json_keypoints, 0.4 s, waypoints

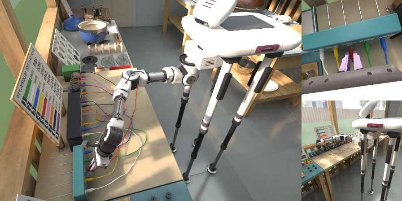R 850 360 56, 50 1 -86, 1 -100 0, 11. Base. Camera 766 849 882, -25 -70 -67, -96 29 5
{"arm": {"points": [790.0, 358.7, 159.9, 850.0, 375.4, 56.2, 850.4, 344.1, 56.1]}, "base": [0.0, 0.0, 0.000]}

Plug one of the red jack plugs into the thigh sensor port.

{"arm": {"points": [813.2, 358.4, 159.4, 873.6, 369.8, 55.8, 874.0, 349.5, 55.9]}, "base": [0.4, 0.0, 0.000]}
